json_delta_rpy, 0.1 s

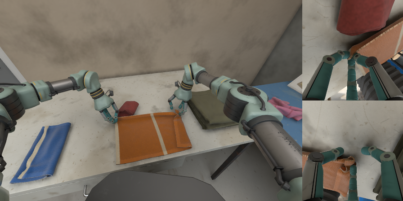R 644 -88 806, -8 15 -99, -14 -98 -14, 49, tips 0 -31 147, 28 15 146, -30 19 146. L 516 245 818, -19 -39 -90, 45 -85 27, 0, tips 0 3 148, 10 -9 148, -3 -5 148. Base. Head 6 42. Camera 110 10 1346, 74 8 -67, 10 -99 0

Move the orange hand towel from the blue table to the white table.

{"right": {"position": {"x": -0.2, "y": 0.4, "z": 3.3}, "rotation": {"roll": 0.0, "pitch": 0.0, "yaw": -0.7}, "grip": 0.32, "middle": {"middle_x": 4.0, "middle_y": -3.8, "middle_z": 1.1}}, "left": {"grip": 0.30}}
